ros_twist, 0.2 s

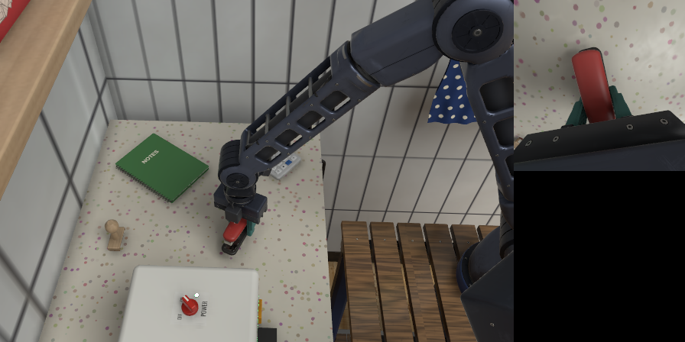R 220 535 50, 0 0 -100, -41 -91 0, 37. Camera -451 480 1042, 65 2 -76, 4 -100 1

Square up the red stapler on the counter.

twist: {linear: {x: 0.000, y: 0.176, z: -0.012}, angular: {x: 0.00, y: 0.00, z: 0.70}}
gripper: {position: 0.000}
